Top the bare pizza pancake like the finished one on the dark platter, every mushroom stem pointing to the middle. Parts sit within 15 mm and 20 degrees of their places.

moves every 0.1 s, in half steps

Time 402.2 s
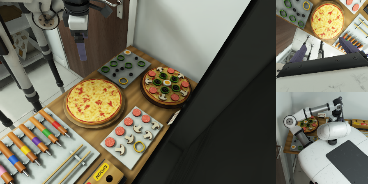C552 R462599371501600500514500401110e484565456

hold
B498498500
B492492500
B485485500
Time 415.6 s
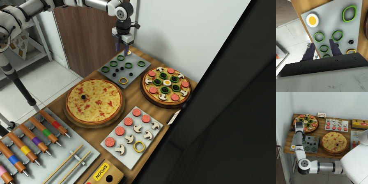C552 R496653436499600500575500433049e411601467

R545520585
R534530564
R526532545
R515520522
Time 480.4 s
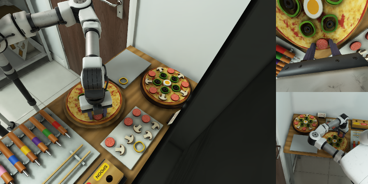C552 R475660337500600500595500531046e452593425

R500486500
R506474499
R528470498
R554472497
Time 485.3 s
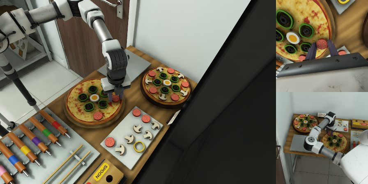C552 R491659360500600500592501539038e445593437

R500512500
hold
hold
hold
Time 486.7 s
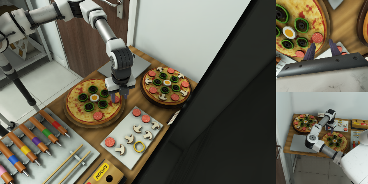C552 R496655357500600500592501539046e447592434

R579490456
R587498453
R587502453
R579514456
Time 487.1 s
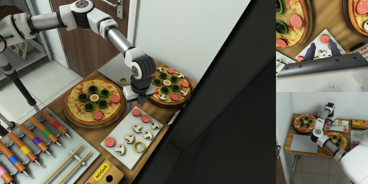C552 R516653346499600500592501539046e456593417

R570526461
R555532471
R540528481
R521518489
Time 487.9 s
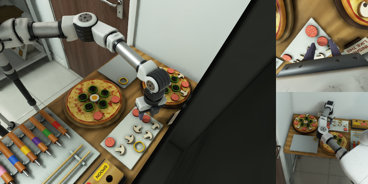C552 R526660340500600500592500539046e460599402

R502528498
R502530498
R500520500500500500491
R500510500
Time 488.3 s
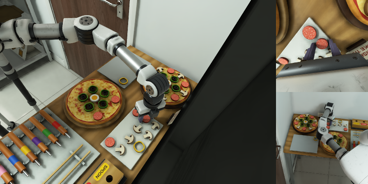C552 R527665340500600500592500539046e461601402

R500504500
hold
hold
hold
hold
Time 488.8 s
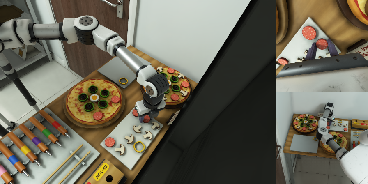C552 R527665340500600500592500539038e461601402

R500488500
R498472502
R489454509500496500500
R474446521500492500500
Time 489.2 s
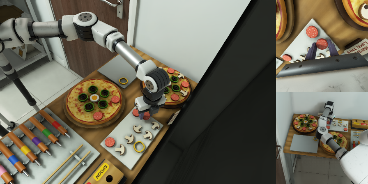C552 R526660341500600500592500540038e460598403

R451452540500488500500
R429466559500486500500
R418482569500486500500e459482604
R414494569500484500500e452494603
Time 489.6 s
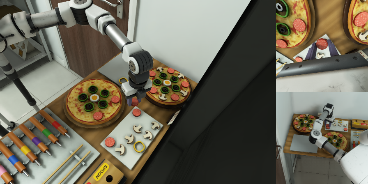C552 R510652354501600500587499550038e454592422

R414500569500484502500e447492595
R414500571500484502500
R414500571500484502500
R414502569500484502500
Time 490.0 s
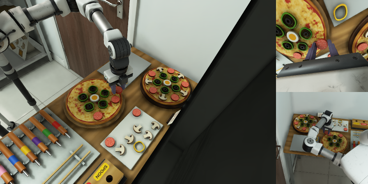C552 R494652367501600500581499559038e441590442

R420504567500486502500
R427506562500486502500
R442508550500488502500
R456510536500490500500
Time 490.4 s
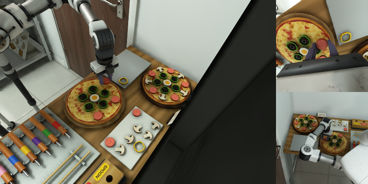C552 R478653380500600500575500567038e427589455

R476508517
hold
R500500500
hold
hold
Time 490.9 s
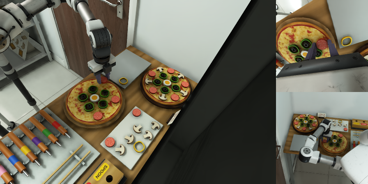C552 R475654383500600500573500568038e424589457

hold
R500516498
R502530498
R502530498
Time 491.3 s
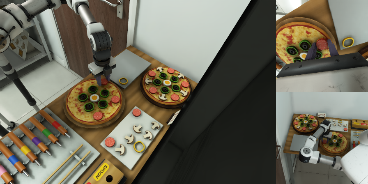C552 R475658382500600500573500568038e425590457

R500520500500500500508
R500510498
R500504500
R500502500
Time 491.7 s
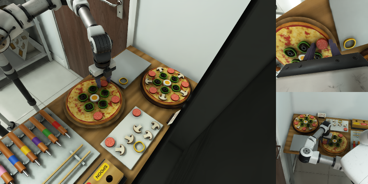C552 R475660382500600500573500568046e425591457

hold
hold
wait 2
R500484500
R503470496
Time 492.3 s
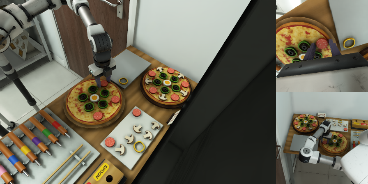C552 R475658382500600500573500568046e425591457

R526466479
R553472457
R577484436
R591494422
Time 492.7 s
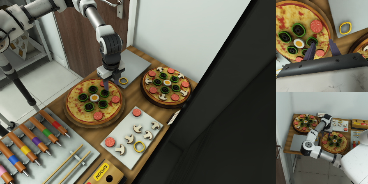C552 R485653374500600500573500568046e434589449

R598500417
R598504417500500500500
R591510422
R582520431
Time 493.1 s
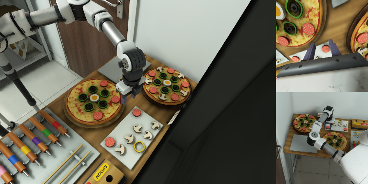C552 R506654356499600500573500568046e451591428

R564530448
R544534464
R524522481
hold
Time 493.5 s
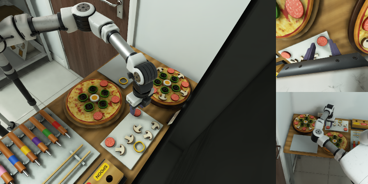C552 R516659347500600500573500568046e457596416

hold
hold
R500516500
R500528500
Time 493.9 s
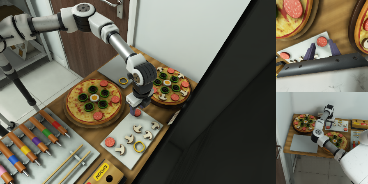C552 R516661348500600500573500568046e457596416

R500528498
R500520498500500500492
R500512500
hold
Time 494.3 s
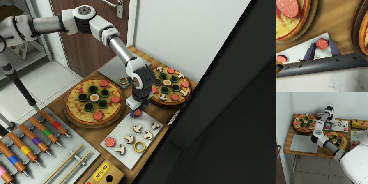C552 R516665347500600500573500568046e457599416

R500502500
hold
hold
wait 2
R500486500
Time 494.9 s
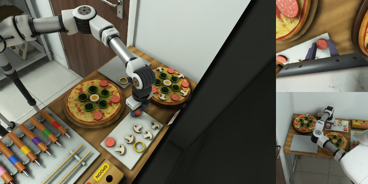C552 R516665347500600500573500568038e457599416

R498470500
R485452506500498500500
R464444515498496500500
R433452529500494500500
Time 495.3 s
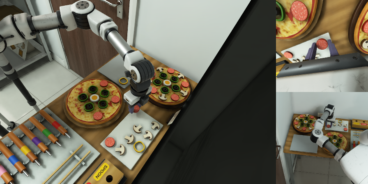C552 R514658348500600500572500569038e455593419

R406470538500494500500
R395486544500492500500e452484583
R391496544500492502500
R389500544500492502500
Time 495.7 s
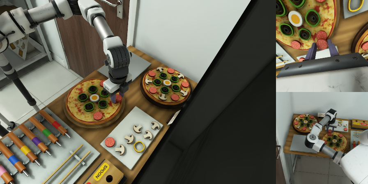C552 R494652356501600500569500573038e445589436

R389500544500492502500
R389500544500492502500
R390500542500492502500
R394502542500492500500
